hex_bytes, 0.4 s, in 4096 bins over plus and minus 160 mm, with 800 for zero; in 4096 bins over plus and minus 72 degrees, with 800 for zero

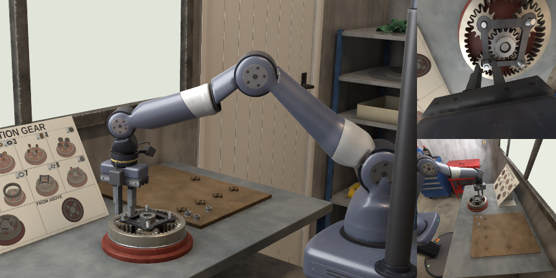R -193 582 1537, 1 100 0, 90 0 -43, 25. Base. Camera 673, 1 25 97, 100 -2 0

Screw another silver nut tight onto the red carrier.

9C68996087FF80460AB7A800800800
